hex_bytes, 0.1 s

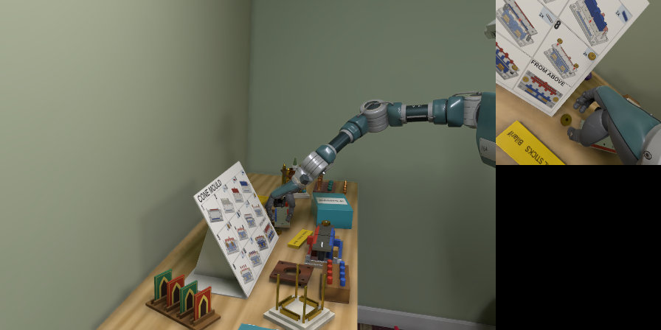R 131 550 1499, 0 100 0, -97 0 25, 38, tips 15 21 124, 24 74 126, 6 74 125, -10 40 65, -21 39 59. Base. Camera 617, 1 24 97, 100 -3 0

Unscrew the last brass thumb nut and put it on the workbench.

80D75F7767F78068C99AC800800800800800800800800800800800800800800800800800800
